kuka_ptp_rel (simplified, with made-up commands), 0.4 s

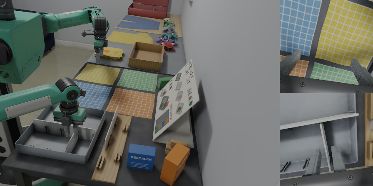R joints 84 78 -83 119 -91 91 -45, 471 -415 890, 1 0 -100, 100 -8 1, 23. L joints 96 47 -84 122 99 -97 76, 468 178 966, 0 0 -100, 0 100 0, 110. Torso joints 537. Base. Camera 703 -1055 1523, 2 84 -53, 99 4 11

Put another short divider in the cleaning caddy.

R: PTP_REL {A1 1.11, A2 -8.24, A3 1.68, A4 -7.46, A5 0.47, A6 2.77, A7 0.73}
R: GRIP(26.1)
